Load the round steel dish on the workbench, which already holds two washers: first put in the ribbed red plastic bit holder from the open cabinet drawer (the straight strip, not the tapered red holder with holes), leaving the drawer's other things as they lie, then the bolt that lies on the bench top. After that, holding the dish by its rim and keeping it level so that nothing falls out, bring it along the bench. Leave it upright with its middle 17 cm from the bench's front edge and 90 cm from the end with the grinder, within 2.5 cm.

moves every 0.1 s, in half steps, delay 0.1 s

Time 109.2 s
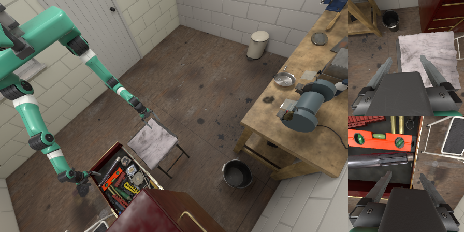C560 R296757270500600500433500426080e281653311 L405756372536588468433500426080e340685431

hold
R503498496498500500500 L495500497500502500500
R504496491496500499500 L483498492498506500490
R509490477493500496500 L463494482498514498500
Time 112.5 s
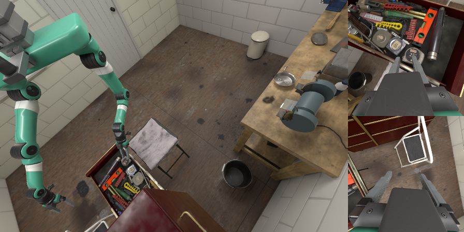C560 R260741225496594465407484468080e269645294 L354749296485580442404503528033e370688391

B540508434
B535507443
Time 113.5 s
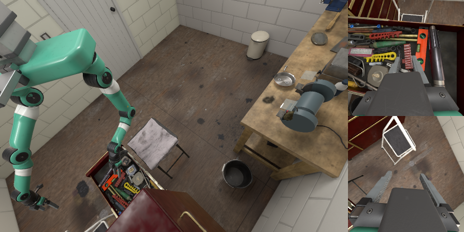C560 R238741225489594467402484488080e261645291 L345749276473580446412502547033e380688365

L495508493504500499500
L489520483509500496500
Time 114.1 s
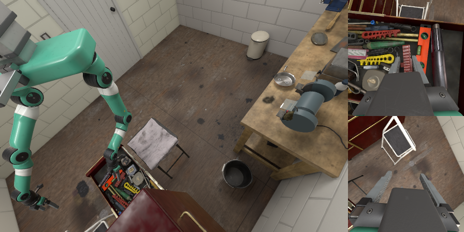C560 R238740225489594467402484489080e261645291 L340758269478588457412501547033e374684349

L486548479513500495500
L494542491
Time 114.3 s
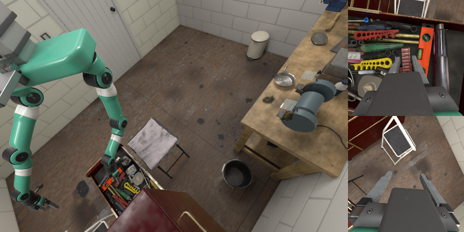C560 R238740225489594467402484489080e261645291 L338762266480590462411500546033e371681341

L498536498
L498530498
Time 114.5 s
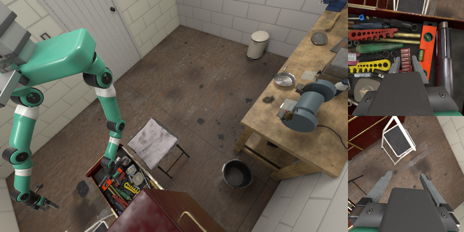C560 R238741225489594467402484488080e261645291 L338766266480591463412500547033e370680338

L498518498
hold
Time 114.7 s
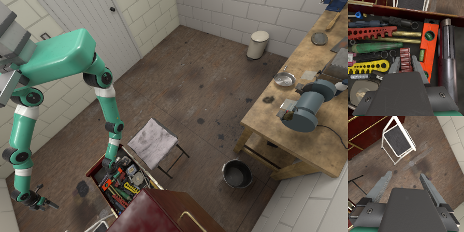C560 R238741225489594467402484488080e261645291 L338768266480591463412500547033e369679336

hold
hold
L502500500500500500494
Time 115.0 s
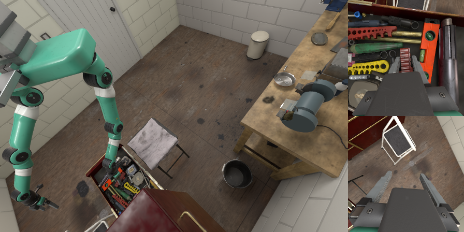C560 R238741225489594467402484488080e261645291 L338768265480591462412500547033e369678336

hold
L500500500500500500494
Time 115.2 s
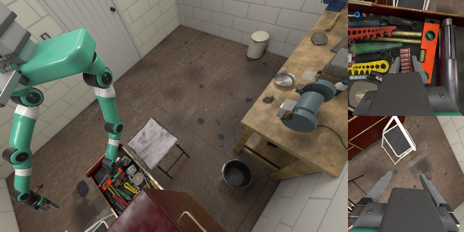C560 R238741225489594467402484488080e261645291 L338768266480591462412500547028e369679336

hold
hold
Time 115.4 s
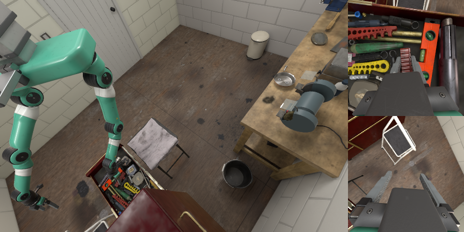C560 R238741225489594467402484488080e261645291 L338768265480591462412500547027e369678336

hold
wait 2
L500490500
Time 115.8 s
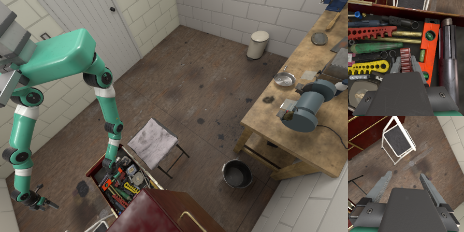C560 R238741225489594467402484488080e261645291 L338768265480591462412500547027e369678336

L500478500498500500500
L500460500496500501500
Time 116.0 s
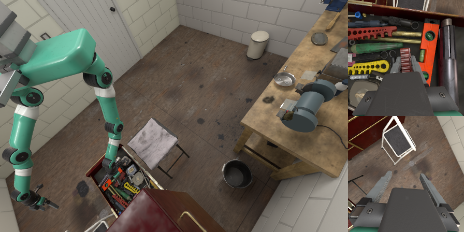C560 R238740225489594467402484488080e261645291 L338766265480590462412500547027e369679337

L501446504493500503500
L508432520486500507500
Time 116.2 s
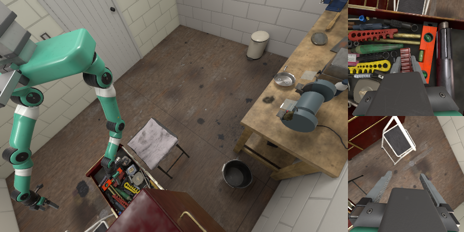C560 R238741225489594467402484488080e261645291 L338762266480590461412500547027e371681341

L517426538480500510500
L522430551475500511500
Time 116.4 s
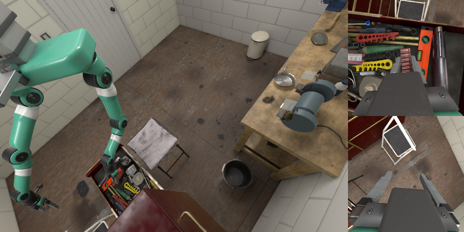C560 R238741225489594467402484488080e261645291 L339754270476586454412501547027e374685350

L522436553473500511500
L518452542478500508500
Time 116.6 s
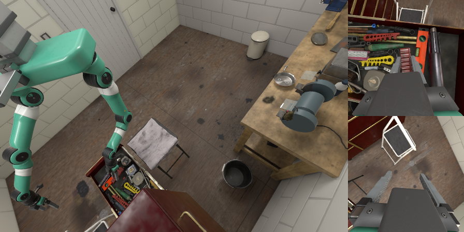C560 R238740225489594467402484488080e261645291 L341748274474581447411502547027e378687360

L512468529485500505500
L505484513
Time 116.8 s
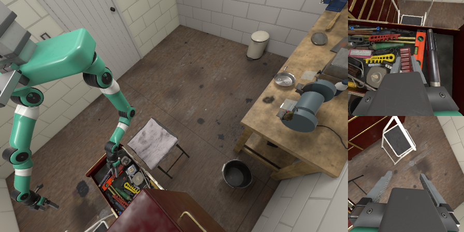C560 R238741225489594467402484488080e261645291 L342746277473579445411502546027e381688367

hold
hold
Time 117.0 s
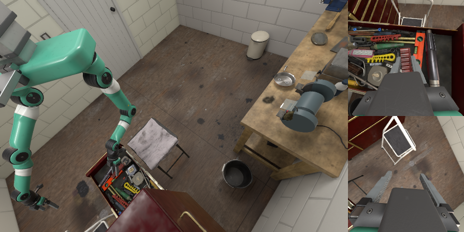C560 R238741225489594467402484488080e261645291 L343745277473578444411502546027e381688368

L500500500
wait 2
B499502500
B498504500
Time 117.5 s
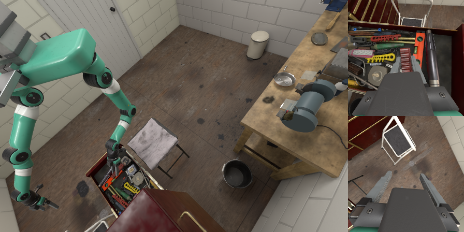C560 R238740225489594467402484488080e261645291 L343745277473578444411502546027e381688368

B497508501
L500500500500500502500 B496512501
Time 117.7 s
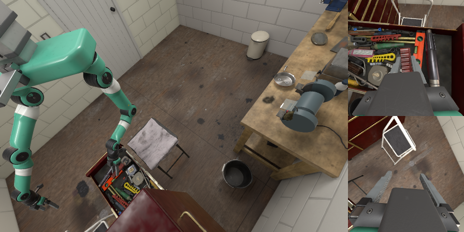C560 R239741226489594467402484488080e263645292 L344745278473578444411502546027e383688369

B495515501
B494518500
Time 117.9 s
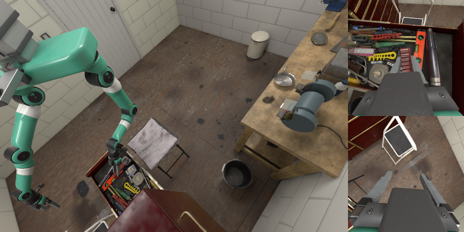C560 R242740227489594467402484488080e266645293 L346745279472578444411502546027e386688371

B493522500
B491525501
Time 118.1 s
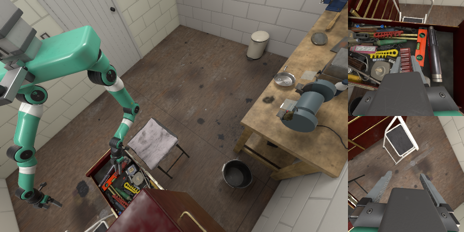C560 R246740229489594467402484488080e270645295 L350745281472578443411502546027e390688373

B490528501
B489532501
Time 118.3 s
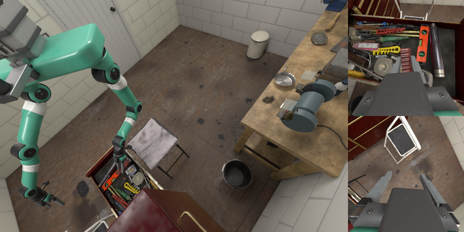C560 R253740232489594467402484488080e275645298 L356745284472578443411502546027e395688376

B488535501
B487538502
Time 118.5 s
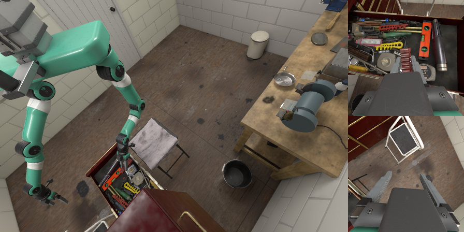C560 R260740235489594467402484488080e282645301 L364745288472578443411502546027e402688379

B486540502
B485543502
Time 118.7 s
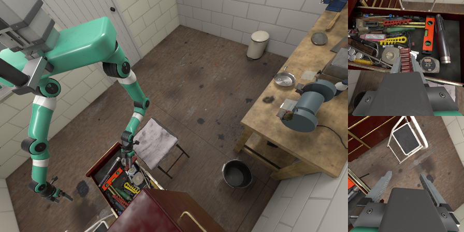C560 R265740238489594467402484488080e290645305 L369745291472578443411502546027e409688383

B484546502
B483549502
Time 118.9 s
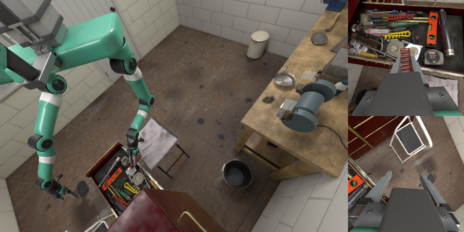C560 R274740242489594467402484487080e299645310 L378745295473578443411502545027e418688388

B482552502
B481555502
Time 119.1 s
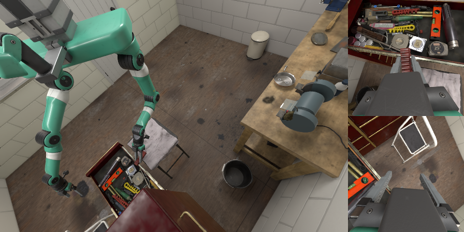C560 R287740248489594467402484487080e309645315 L391745302473578443411502545027e428688393

B480557502
B479559502
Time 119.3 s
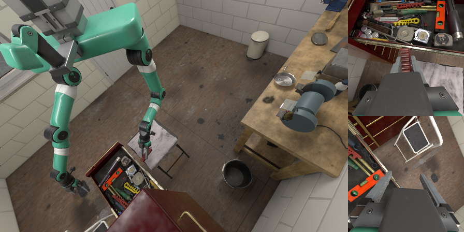C560 R296740253489594467402484487080e320645320 L399745306473578443411502545027e439688399

B479560502
B478563502
